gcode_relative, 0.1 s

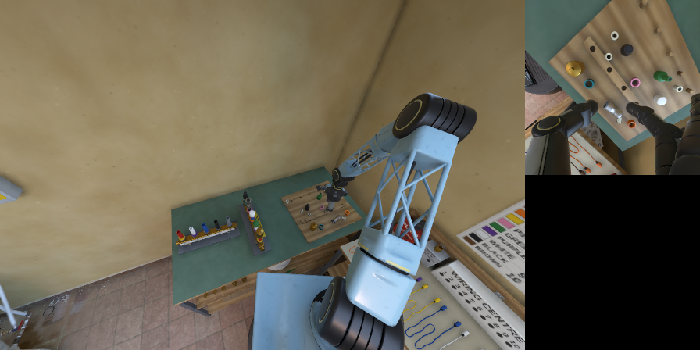R 652 -168 184, 3 -1 -100, 97 -26 3, 47, tips 0 -37 176, 30 124 157, 0 34 178, -30 125 157. Base. Head 3 47. Camera 20 208 1103, 68 4 -73, 5 -100 0

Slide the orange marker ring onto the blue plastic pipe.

G91 G1 X6.7 Y-26.5 Z-8.0 A-0.1 B-0.3 C-1.2 S47.2
